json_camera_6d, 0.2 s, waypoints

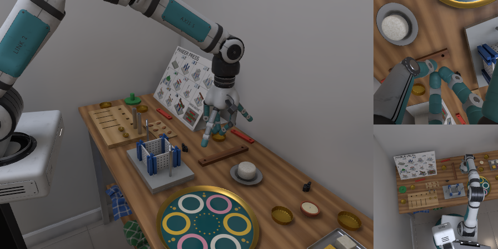R 102 16 842, -3 87 49, -70 -37 61, 6, tips 0 -10 147, 112 -36 129, 8 9 147, -7 8 147, -112 -37 130. Base. Camera 1416, 3 -87 -49
{"arm": {"position": [0.102, 0.016, 0.842], "rotation": [-0.709, 0.323, -0.626, -0.704, -0.365, 0.609], "gripper": 0.006, "thumb": [0.000, -0.010, 0.147], "index": [0.112, -0.036, 0.129], "middle": [0.008, 0.009, 0.147], "ring": [-0.007, 0.008, 0.147], "little": [-0.112, -0.037, 0.130]}, "base": [0.000, 0.000, 0.000]}

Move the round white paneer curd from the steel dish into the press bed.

{"arm": {"position": [0.134, 0.044, 0.852], "rotation": [-0.709, 0.323, -0.627, -0.704, -0.366, 0.609], "gripper": 0.027, "thumb": [0.000, -0.023, 0.147], "index": [0.112, -0.037, 0.129], "middle": [0.014, 0.018, 0.147], "ring": [-0.014, 0.019, 0.147], "little": [-0.113, -0.037, 0.129]}, "base": [0.000, 0.000, 0.000]}
